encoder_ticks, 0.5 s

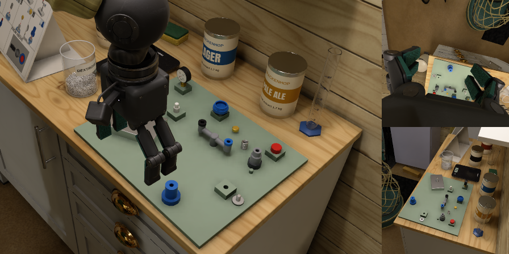R joints 164 -8 -53 114 19 -65 -51, 465 -559 329, 0 0 -100, 16 99 0, 106. Torso joints 593. Camera 122 -903 827, 60 43 -68, 63 -77 6
3916,1952,1441,3341,2269,1311,1465,106,593

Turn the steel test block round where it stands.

3870,1883,1534,3309,2345,1283,1796,106,594
